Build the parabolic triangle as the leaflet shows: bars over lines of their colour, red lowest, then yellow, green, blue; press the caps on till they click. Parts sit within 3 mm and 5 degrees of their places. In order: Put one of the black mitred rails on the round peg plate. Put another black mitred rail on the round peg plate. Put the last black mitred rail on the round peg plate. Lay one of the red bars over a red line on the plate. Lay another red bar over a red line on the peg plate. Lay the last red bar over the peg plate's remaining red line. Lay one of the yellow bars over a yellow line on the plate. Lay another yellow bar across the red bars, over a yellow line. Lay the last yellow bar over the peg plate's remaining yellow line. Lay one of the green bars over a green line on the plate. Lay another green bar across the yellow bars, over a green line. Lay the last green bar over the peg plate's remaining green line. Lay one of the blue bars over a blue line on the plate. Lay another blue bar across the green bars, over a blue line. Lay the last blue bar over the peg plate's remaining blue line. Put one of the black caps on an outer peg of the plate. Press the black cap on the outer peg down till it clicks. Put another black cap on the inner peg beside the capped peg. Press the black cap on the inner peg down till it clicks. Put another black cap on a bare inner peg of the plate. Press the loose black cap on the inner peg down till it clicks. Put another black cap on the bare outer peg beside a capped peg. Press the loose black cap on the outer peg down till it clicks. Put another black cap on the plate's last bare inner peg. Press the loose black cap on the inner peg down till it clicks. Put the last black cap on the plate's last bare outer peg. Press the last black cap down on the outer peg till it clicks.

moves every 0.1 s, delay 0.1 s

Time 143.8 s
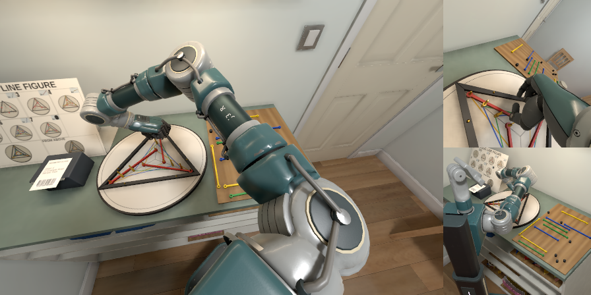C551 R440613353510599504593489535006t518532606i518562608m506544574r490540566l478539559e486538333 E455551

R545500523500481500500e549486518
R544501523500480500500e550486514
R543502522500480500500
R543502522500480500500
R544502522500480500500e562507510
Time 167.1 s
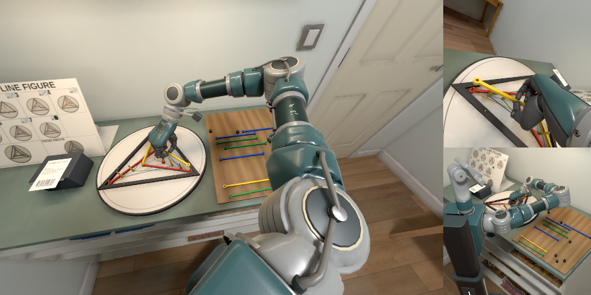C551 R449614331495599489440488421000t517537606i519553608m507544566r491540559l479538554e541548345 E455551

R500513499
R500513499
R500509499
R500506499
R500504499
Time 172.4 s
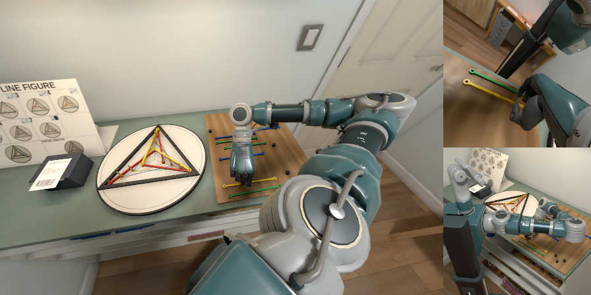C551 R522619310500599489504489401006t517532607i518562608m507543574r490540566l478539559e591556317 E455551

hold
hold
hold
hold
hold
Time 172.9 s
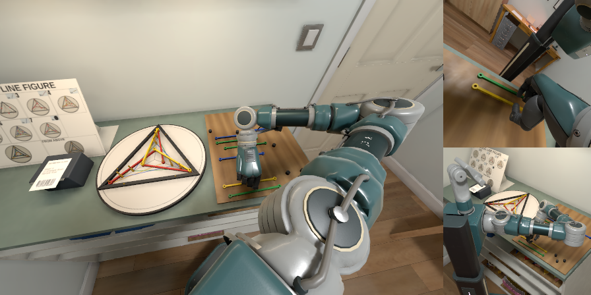C551 R526621309502599489507488401006t517532607i518562608m507543574r490540566l478539559e593557315 E455551

hold
R499500500
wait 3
R500506498
R500512497
R500514498
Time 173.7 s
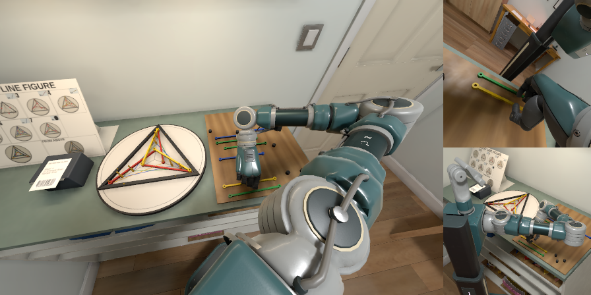C551 R525622309502599489507488401006t517532607i518562608m507543574r490540566l478539559e593557315 E455551

R500512499
R500509499
R500507499
hold
hold
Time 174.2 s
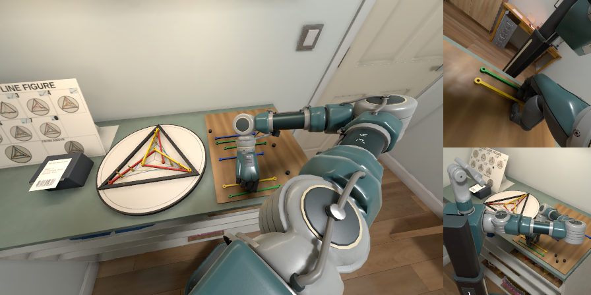C551 R526628309502599488507488401006t517532607i518562608m507543574r490540566l478539559e591556317 E455551

Rt500503500i500497500
Rt500505500i500495500
hold
Ri501495500
Ri501494500
hold
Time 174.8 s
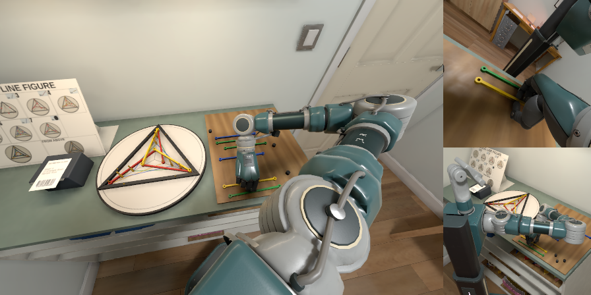C551 R526628309502599488507488401000t517536606i518557608m507543574r490540566l478539559e591556317 E455551

Rt500497500i500499499
Rt501505496i501494495m500500498r500500499l501501499
Rt502512492i503488491m500500497r500500497l501501498
Rt502517490i503485489m500500497l501501497
Rm500500497r500500497
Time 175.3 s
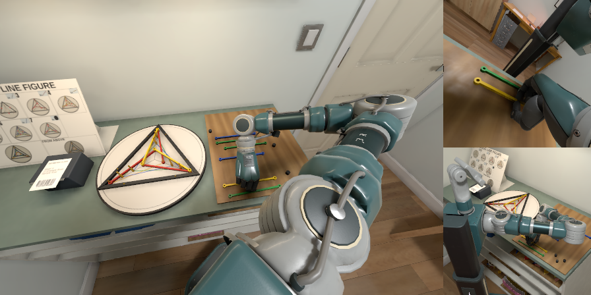C551 R526628309502599488507488401000t518536605i519554607m507544573r490540565l479539558e591556317 E455551

Rt502517490i503484489m500500497r500500497l501500498
Rm500500497r500500497l500500498
Ri503483489m500500497r500500497l500500498
hold
Rt502517489m500500497r500501498l502498500
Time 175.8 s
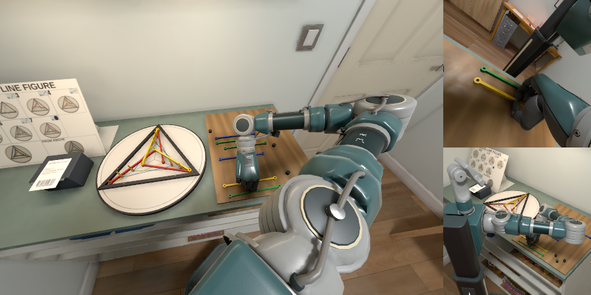C551 R526628309502599488507488401000t518537606i520553608m507544568r490540560l479540555e591556317 E455551

hold
Rl501499500
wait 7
R500498499
R500495499
R499491498
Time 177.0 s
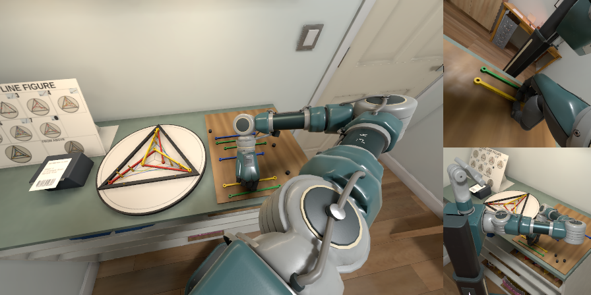C551 R526627309502599489507488401000t518537606i519553608m507544565r490541559l480538554e591556317 E455551

R499488498
R500487499
R500486499
R500487498
R500489499
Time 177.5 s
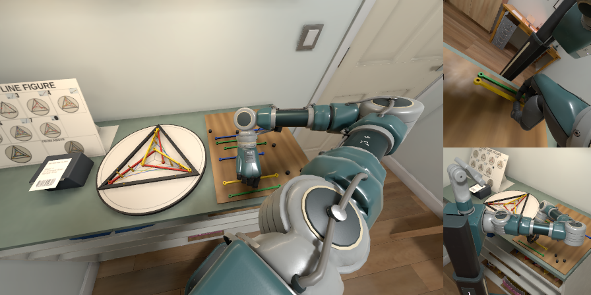C551 R526621309501599489507489401000t518537606i519553608m507544565r490541559l480538554e593557315 E455551

R500493499
hold
hold
hold
R490497500500499500500
R478494501500498500500
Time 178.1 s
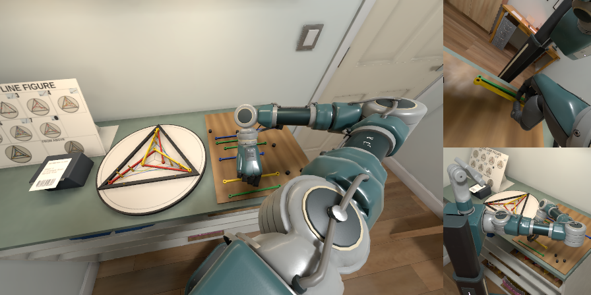C551 R526619309502599489507489401000t518537606i519553608m507544565r490541559l480538554e593557314 E455551

R460492503500497500500
R448492504500496500500
R442492504501495500500
R441492504501495500500e441487538
R441493503500494501500e440486532
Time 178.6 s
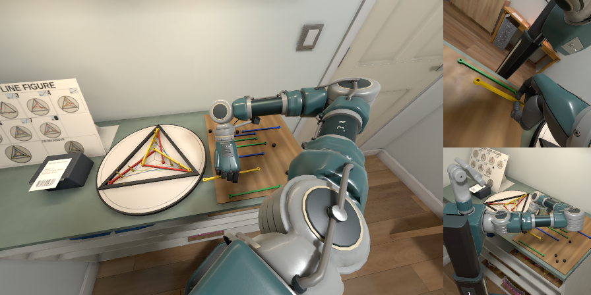C551 R506616310503599489513488402000t518537606i519553608m507544565r490541559l480538554e575553331 E455551

R442494503500494501500
R442494504501495501500
R442493504501495501500
R442495503501495500500
R442496503500495500500e437495505
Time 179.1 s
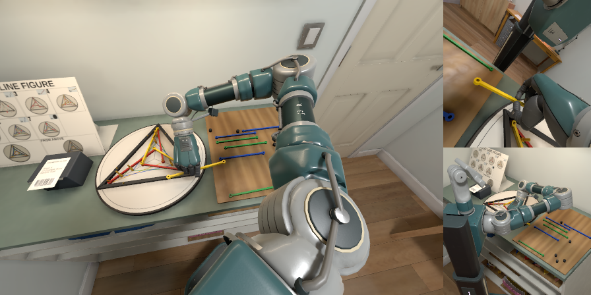C551 R476611313504599489523489403000t518537606i519553608m507544565r490541559l480538554e543546344 E455551

R442496504501495501500
R443496504501495501500
R443498503501495500500
R442500503501494500500e438503486
R443502503501494501500e439506482
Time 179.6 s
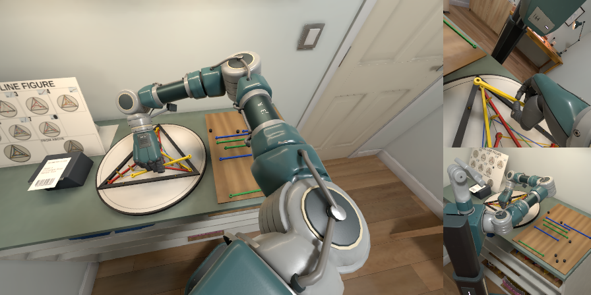C551 R447610315505599490532489406000t518537606i519553608m507544565r490541559l480538554e511546344 E455551

R446503504501495501500e443509478
R459505503501497500500e455508479
R474505502501498500500
R488504501
R495502500501499501500
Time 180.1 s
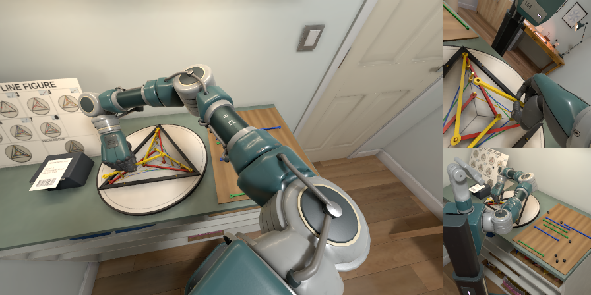C551 R423613317506599490538488408000t518537606i519553608m507544565r490541559l480538554e486550335 E455551

hold
hold
hold
R500500499
R500502499
R500506499500500499500
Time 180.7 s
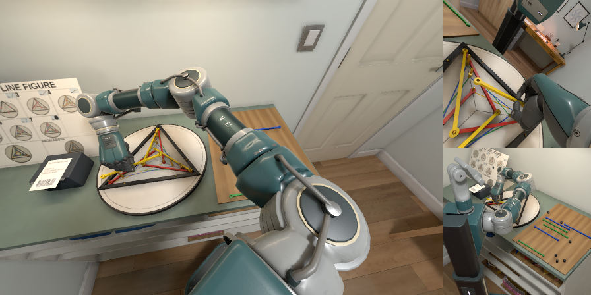C551 R422614317505599491539489409000t517537606i519553608m507544565r490541559l480538554e484551334 E455551

R500510499
R500513499
R501514498
R501510498
R500506499
